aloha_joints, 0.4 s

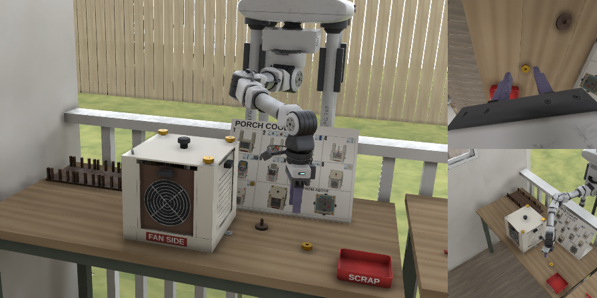R joints 18 93 -99 61 -83 84 116, 881 142 134, 1 0 -100, -95 -30 -1, 44. Torso joints 656. Base. Camera 2144 283 658, -92 -25 -29, -27 96 3
[0.311, 1.627, -1.723, 1.072, -1.455, 1.458, 2.020, 0.40, 0.656, 0.000, 0.000, 0.000]

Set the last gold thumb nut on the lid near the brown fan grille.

[0.232, 1.537, -1.765, 1.040, -1.499, 1.389, 1.857, 0.40, 0.656, 0.000, 0.000, 0.000]
